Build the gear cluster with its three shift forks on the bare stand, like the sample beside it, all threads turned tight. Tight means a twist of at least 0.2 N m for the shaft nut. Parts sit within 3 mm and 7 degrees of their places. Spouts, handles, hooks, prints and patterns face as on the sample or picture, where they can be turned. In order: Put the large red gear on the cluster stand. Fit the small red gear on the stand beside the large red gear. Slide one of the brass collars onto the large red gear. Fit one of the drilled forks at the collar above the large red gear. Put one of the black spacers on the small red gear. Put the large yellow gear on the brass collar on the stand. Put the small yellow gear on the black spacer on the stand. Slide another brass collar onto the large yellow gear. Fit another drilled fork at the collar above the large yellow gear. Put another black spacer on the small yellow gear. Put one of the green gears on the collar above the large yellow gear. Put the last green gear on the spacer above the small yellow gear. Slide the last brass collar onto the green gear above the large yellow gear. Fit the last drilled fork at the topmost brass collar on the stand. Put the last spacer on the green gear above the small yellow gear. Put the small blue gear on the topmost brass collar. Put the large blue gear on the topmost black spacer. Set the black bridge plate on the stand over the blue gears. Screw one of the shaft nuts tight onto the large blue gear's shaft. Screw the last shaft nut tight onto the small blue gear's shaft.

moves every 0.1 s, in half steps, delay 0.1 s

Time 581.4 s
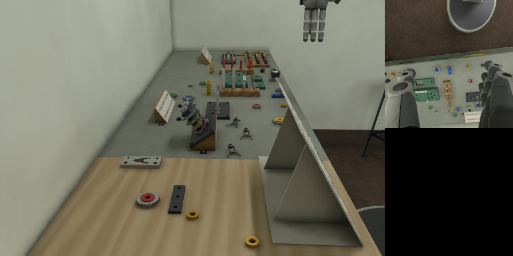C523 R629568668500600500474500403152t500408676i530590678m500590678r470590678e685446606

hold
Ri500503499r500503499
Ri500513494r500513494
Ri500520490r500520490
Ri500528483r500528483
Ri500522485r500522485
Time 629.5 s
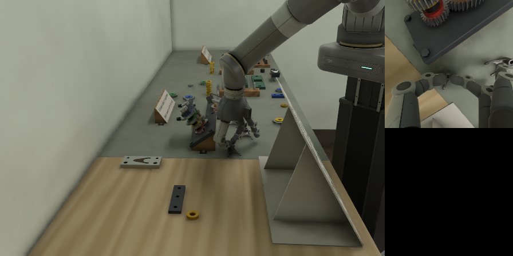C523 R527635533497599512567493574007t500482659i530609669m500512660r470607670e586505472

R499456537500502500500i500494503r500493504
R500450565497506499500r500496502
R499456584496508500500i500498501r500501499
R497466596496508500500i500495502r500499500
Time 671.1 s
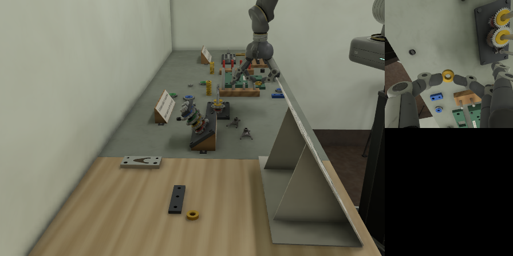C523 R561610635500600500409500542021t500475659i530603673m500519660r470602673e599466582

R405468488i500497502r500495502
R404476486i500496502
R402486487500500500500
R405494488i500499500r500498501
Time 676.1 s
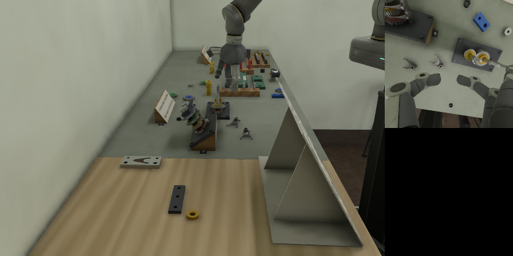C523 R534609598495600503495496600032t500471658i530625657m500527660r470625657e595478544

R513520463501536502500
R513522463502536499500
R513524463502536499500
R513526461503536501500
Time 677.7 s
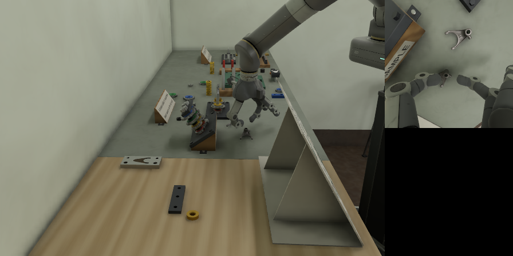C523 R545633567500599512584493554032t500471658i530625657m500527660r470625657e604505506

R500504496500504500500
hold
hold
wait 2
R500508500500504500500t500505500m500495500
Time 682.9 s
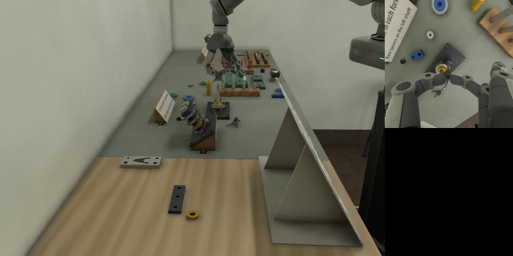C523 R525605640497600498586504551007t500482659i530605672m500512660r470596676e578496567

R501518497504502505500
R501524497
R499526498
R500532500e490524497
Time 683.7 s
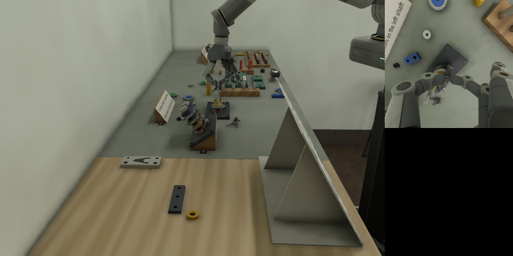C523 R524618640495600500586505550007t500482659i530605672m500512660r470596676e575504566

R502528499
R502520499501500502500
R501516502
R501508502
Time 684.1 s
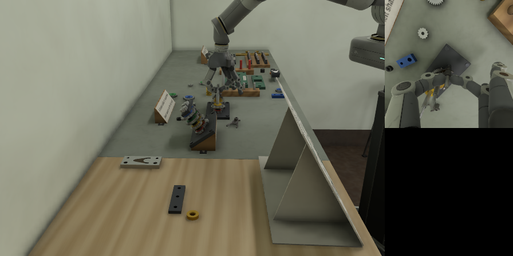C523 R525624640494600500586505550007t500482659i530605672m500512660r470596676e574507567

hold
hold
Rt500506496i500502498m500492496r500499500
R500494500t500503498i500501499m500496498
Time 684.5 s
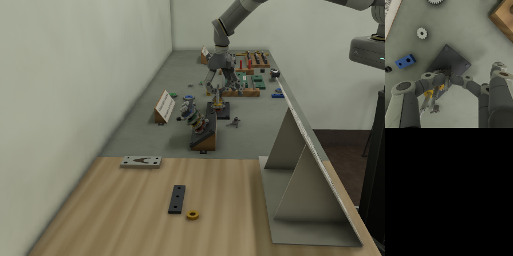C523 R524625640494600500586505550007t500481659i530605672m500512660r470596676e574507567

R500480500t500499500i500501500m500501500r500501500
R502464499t500498500m500502500r500501500
R509440496t500496500m500504500
R522426491499500498500t500495500m500505500
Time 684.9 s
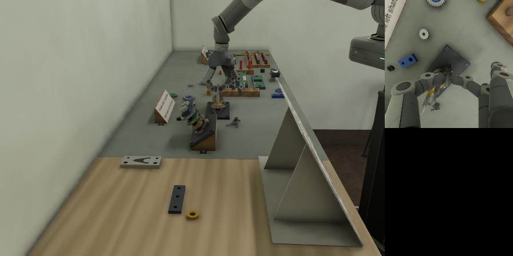C523 R525619640494600501586505550009t500480659i530604673m500513660r470597676e576501565

R553450481t500490500i500509494m500511500r500511494
R582488472t500492500i500514490m500511500r500519488
R592516466499500496500t500495499r500520487e522470463
R594528465i500510492r500515489
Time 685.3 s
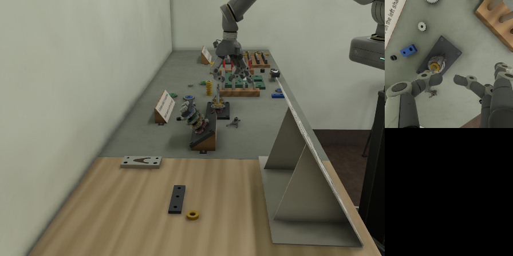C523 R538611635494600500586505550028t500472659i530615666m500524660r470609669e582491559

R593534468500500496500i500507494r500511491
R593536468i500506495r500508494
R593538468499500496500
R591538469499500496500i500502498
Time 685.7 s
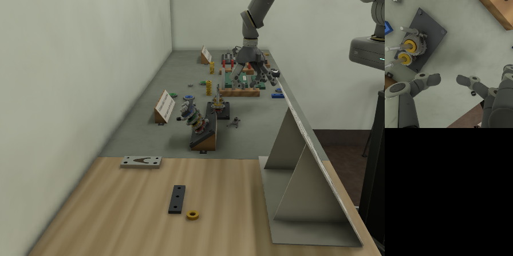C523 R559619628496600500587503550032t500471658i530623658m500526660r470623658e585487555

R591538469500500496500
R592538466
R590536467e500500494
R587536470499502496500e494508500
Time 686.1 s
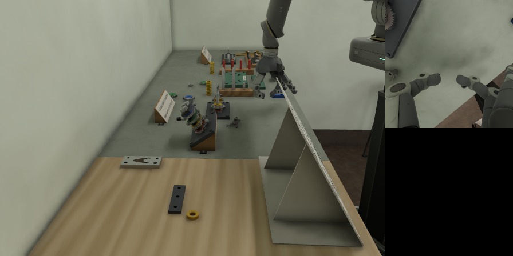C523 R579627621498600500587502550032t500471658i530624657m500526660r470624657e586485554

R576536475
R558532479
R538526487
R519520493
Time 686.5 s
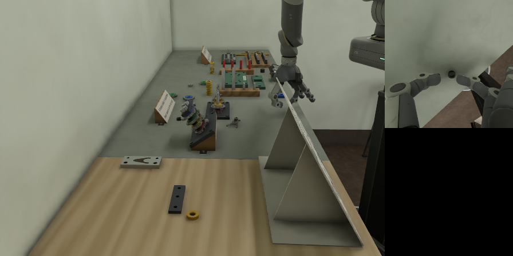C523 R594634616499600500587501549032t500471658i530624657m500526660r470624657e584488555

R506512498
hold
R500500500
hold
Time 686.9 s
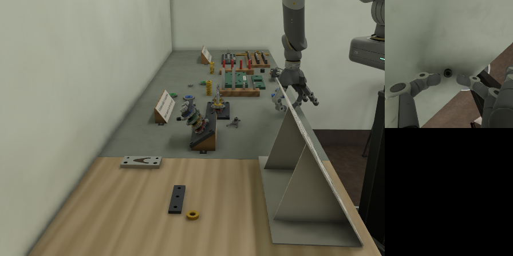C523 R596637615500600500587501549032t500471658i530624657m500526660r470624657e583490556

hold
R500512500t500505500m500495500
R498524501
R498520501t500505500m500495500
R500510500t500503500m500495500
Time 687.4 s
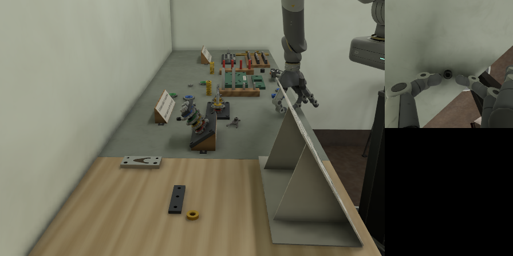C523 R595640615500600500587501549024t500474658i530624657m500522660r470624657e581493556

Rt500503500m500495500
Rt500503500m500495500
Rt500504500m500495500
Rt500504500m500495500
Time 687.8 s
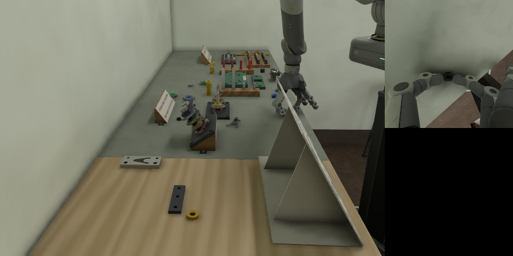C523 R595641615500600500587501549016t500478658i530624657m500517660r470624657e581494556

Rt500501500m500498500
Rt500501498i500498501m500495497
Rt500502498i500494505r500497503
Rt500504498i500493506m500494497r500495504
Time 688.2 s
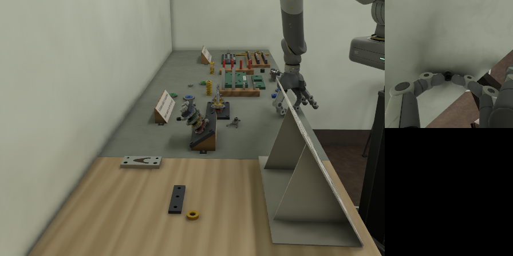C523 R595641615500600500587501549013t500478658i530623658m500515660r470624657e581494556

R500498500r500495504
R500494500i500493505m500494497r500495504
R498482501t500505498i500493505m500493497r500493506
R494468500i500492505m500492496r500492506
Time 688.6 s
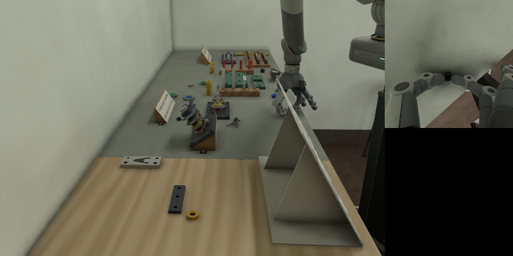C523 R595640615500600500587501549012t500479658i530615665m500515660r470618662e582492556

R479448502t500506497i500492505m500491496
R460436501i500492505m500490496r500497502
R434442502t500507496i500493504m500489495r500496503
R417454502501500497500t500508496i500493504r500494503
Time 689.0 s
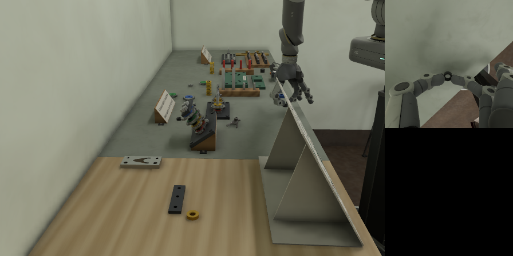C523 R589628615499600500587501549012t500479658i530606670m500515661r470611668e589481552

R407460504i500494503m500488494r500495503e508504465
R406462502500502500500i500494503m500487493r500496502e502510473
R406464502i500495503r500494503e498512484
R407464504
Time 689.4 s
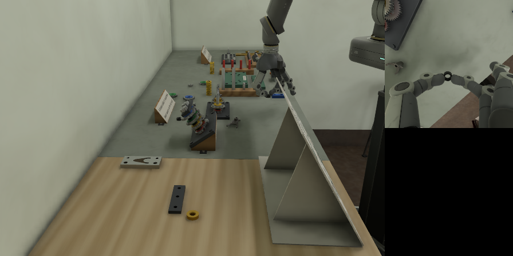C523 R569619616500600500587500548012t500479658i530599674m500514661r470605671e590483546

R407462504500502500500i500497502r500494503
R408462502r500494503
R406462502
R407464504
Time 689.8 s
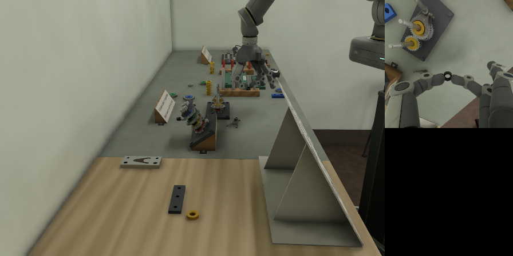C523 R548610617501600500588499547012t500479658i530595676m500514661r470598675e588486546

R407466504499502503500
R411468503
R426486503
R443508503
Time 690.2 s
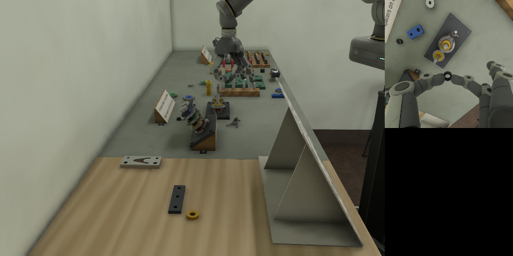C523 R528603617500600500588500547012t500479658i530595676m500514661r470596676e584491549

R468520500
R489520500
R500512500
hold
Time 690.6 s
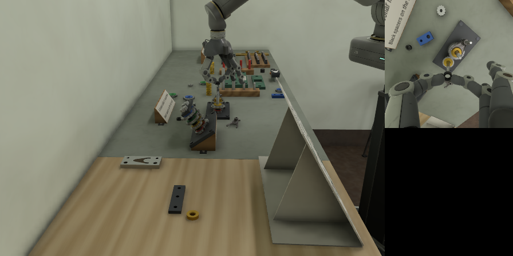C523 R522607618500600500588500547012t500479658i530595676m500514661r470596676e581495551

R500500500
hold
hold
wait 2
R501512502
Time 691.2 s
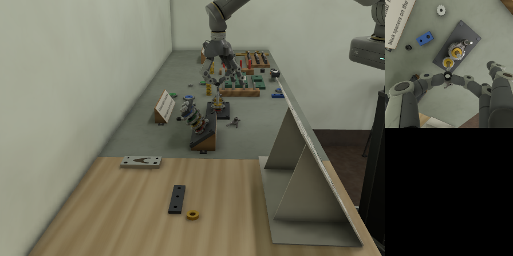C523 R522607618500600500588500547012t500479658i530595676m500514661r470596676e581495551

R501526502
R501536502
R500542500
R500546500
